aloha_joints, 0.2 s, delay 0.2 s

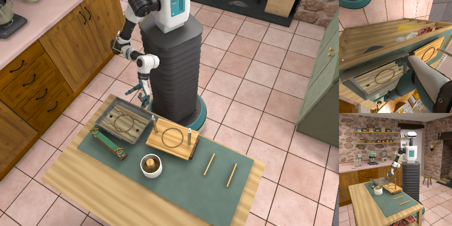R joints -27 23 137 -11 -91 -53, 246 -408 119, 2 -86 -51, 60 42 -68, 96, tips 15 -10 124, 24 105 125, 6 104 126, -10 40 66, -21 39 60. Torso joints 448. Base. Camera 1008 -579 1167, -47 23 -85, 52 86 -5
[-0.469, 0.407, 2.390, -0.184, -1.589, -0.919, 1.00, 0.015, -0.010, 0.124, 0.024, 0.105, 0.125, 0.006, 0.104, 0.126, -0.010, 0.040, 0.066, -0.021, 0.039, 0.060, 0.448, 0.000, 0.000, 0.000]

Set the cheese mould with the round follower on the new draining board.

[-0.108, 0.509, 2.173, -0.110, -1.669, -0.556, 1.00, 0.015, -0.012, 0.123, 0.023, 0.106, 0.124, 0.006, 0.106, 0.126, -0.010, 0.040, 0.065, -0.021, 0.039, 0.060, 0.448, 0.000, 0.000, 0.000]
